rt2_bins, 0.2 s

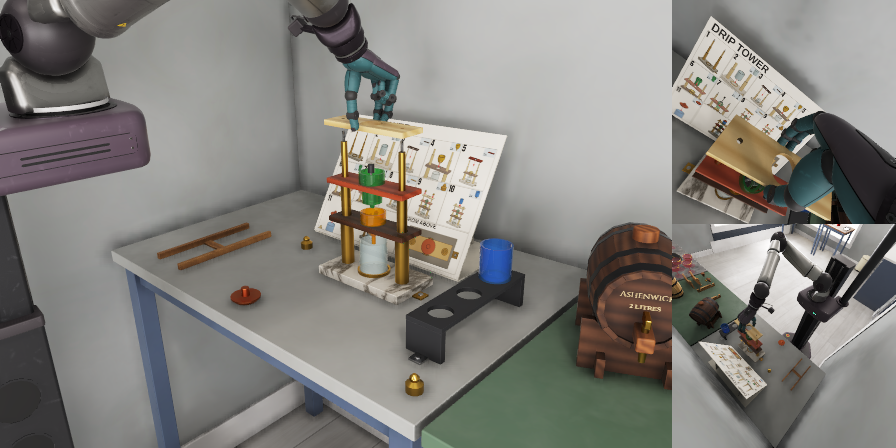R 556 -91 320, 0 0 -100, 100 9 0, 52, tips 15 10 125, 24 76 125, 7 77 125, -10 42 56, -22 42 51. Base. Camera -166 -886 526, 58 73 -36, 77 -64 -4

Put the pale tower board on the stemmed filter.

0 128 128 123 127 128 128 156 128 128 128 128 128 128 128 128 128 128 128 128 128 128 128 128 128 128
